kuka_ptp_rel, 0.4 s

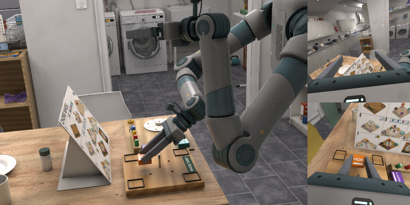R joints 60 4 -99 98 7 -85 -87, 620 135 85, 77 14 -63, 17 -99 0, 46. L joints 40 27 12 137 -109 87 0, 573 207 539, 70 -70 -14, -71 -70 -11, 128. Torso joints 755. Base. Camera 484 1402 738, 7 -94 -33, -100 -5 -6

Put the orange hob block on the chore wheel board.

R: PTP_REL {A1 -1.04, A2 -8.93, A3 0.38, A4 -14.19, A5 0.42, A6 5.13, A7 -1.10}
R: GRIP(36.5)
L: PTP_REL {A1 0.09, A2 -0.04, A3 -0.14, A4 0.06, A5 -0.12, A6 0.04, A7 0.10}
